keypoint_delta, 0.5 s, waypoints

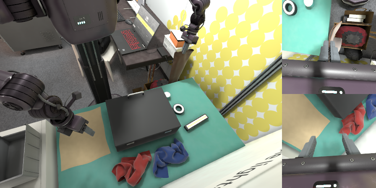R -200 566 204, 27 96 2, 91 -25 -32, 61. L 327 588 784, -16 95 -26, -35 20 92, 3. Base. Camera 848, 5 82 58, 100 -6 0

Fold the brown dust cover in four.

R500500500 L506558483494501519491506527 B500500500
